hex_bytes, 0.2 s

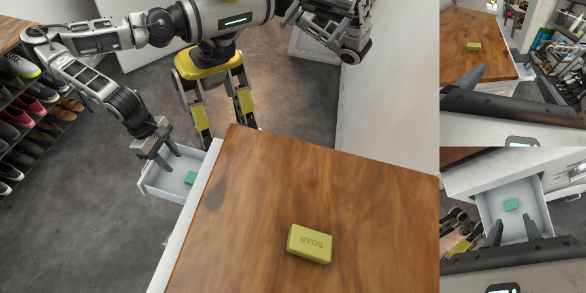R -130 582 353, 42 89 -18, -39 0 -92, 43. L 204 311 542, -59 33 -73, -78 0 63, 110. Camera 1422, 0 82 57, 100 0 0

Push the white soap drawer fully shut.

66682268E7C57D488BC07800800800800800800000
